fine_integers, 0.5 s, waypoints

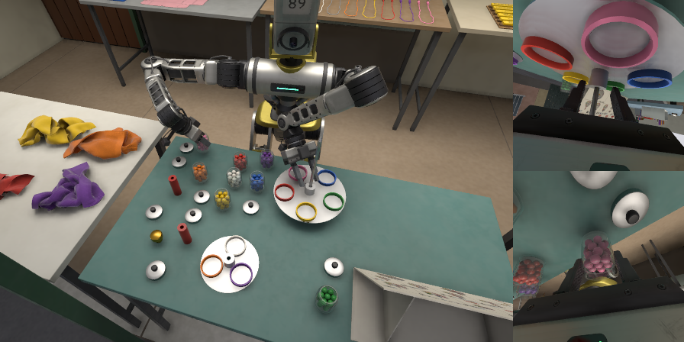R 199 -314 66, -43 26 -87, -53 -85 1, 55. L 354 109 87, 64 43 -64, -56 83 0, 46. Base. Camera 967 53 832, -64 -13 -76, -18 98 -2
19920,-31402,6573,-28008,8018,7490,5523,35352,10851,8704,-6697,21862,3150,4613,0,0,0

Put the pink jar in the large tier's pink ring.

21610,-24397,14097,-28019,8016,7484,4937,35795,3563,12371,-7307,23653,2606,4613,-19,2,0
